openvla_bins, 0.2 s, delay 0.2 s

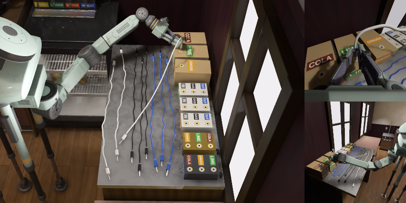R 142 -325 2010, 80 58 10, -43 69 -58, 14. Base. Camera 1433, 3 -67 -74

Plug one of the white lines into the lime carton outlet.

129 138 139 131 124 132 1 128 128 128
